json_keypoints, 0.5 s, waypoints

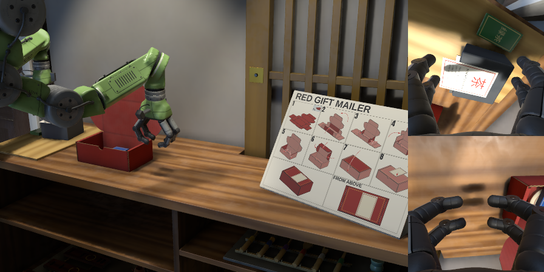R 463 -303 103, 7 7 -99, -3 100 7, 32, tips 18 -24 130, 18 23 130, -18 24 131, -18 -23 130. L 587 291 124, -1 0 -100, 91 42 -1, 120, tips 19 68 147, 18 -68 146, -18 -68 147, -18 68 146. Base. Camera -675 -1100 572, 83 46 -31, 48 -88 -2
{"right": {"points": [454.5, -311.1, 222.1, 463.9, -328.3, 101.0, 462.3, -276.8, 104.6], "thumb": [18.1, -24.5, 130.5], "index": [18.4, 23.2, 130.2], "middle": [-18.4, 24.2, 130.5], "ring": [-18.4, -23.4, 130.3]}, "left": {"points": [588.3, 291.1, 244.0, 650.8, 319.9, 123.2, 523.5, 261.4, 124.7], "thumb": [18.9, 68.4, 146.5], "index": [18.4, -67.8, 146.5], "middle": [-18.4, -67.9, 146.6], "ring": [-18.4, 68.5, 146.5]}, "base": [0.0, 0.0, 0.000]}

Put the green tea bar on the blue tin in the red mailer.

{"right": {"points": [454.6, -311.3, 221.7, 463.8, -329.0, 100.4, 462.2, -276.5, 104.1], "thumb": [18.1, -24.9, 130.3], "index": [18.4, 23.5, 130.3], "middle": [-18.4, 24.2, 130.6], "ring": [-18.4, -24.2, 130.2]}, "left": {"points": [628.8, 353.5, 244.4, 698.8, 354.5, 124.4, 558.7, 353.2, 124.4], "thumb": [18.8, 69.2, 146.7], "index": [18.4, -66.9, 146.5], "middle": [-18.4, -66.9, 146.6], "ring": [-18.4, 68.4, 146.5]}, "base": [-0.1, -0.2, 0.000]}
